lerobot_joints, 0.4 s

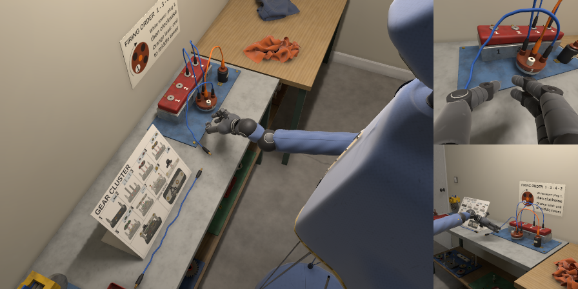R joints 8 23 -42 102 30 -51 108, 800 -140 864, 82 -4 -57, 0 -100 6, 21, tips 0 -22 177, 15 21 178, -15 21 178. Torso joints 922. Base. Camera 2 592 2148, 43 -41 -80, -69 -72 -1
{"j1.pos": 8.2, "j2.pos": 23.2, "j3.pos": -41.7, "j4.pos": 102.4, "j5.pos": 29.8, "j6.pos": -51.2, "j7.pos": 107.6, "grip.pos": 14, "thumb_x.pos": 0.0, "thumb_y.pos": -22.1, "thumb_z.pos": 176.6, "index_x.pos": 15.2, "index_y.pos": 20.9, "index_z.pos": 178.0, "middle_x.pos": -15.2, "middle_y.pos": 21.1, "middle_z.pos": 177.9, "t1.pos": 922.4, "forward.pos": 0.0, "left.pos": 0.0, "turn_left.pos": 0.0}

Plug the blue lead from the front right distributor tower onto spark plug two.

{"j1.pos": 13.3, "j2.pos": 13.0, "j3.pos": -37.4, "j4.pos": 101.0, "j5.pos": 27.7, "j6.pos": -82.4, "j7.pos": 102.4, "grip.pos": 13, "thumb_x.pos": 0.0, "thumb_y.pos": -22.1, "thumb_z.pos": 176.6, "index_x.pos": 15.2, "index_y.pos": 20.8, "index_z.pos": 178.0, "middle_x.pos": -15.2, "middle_y.pos": 21.0, "middle_z.pos": 177.8, "t1.pos": 923.1, "forward.pos": 0.0, "left.pos": 0.1, "turn_left.pos": 0.0}
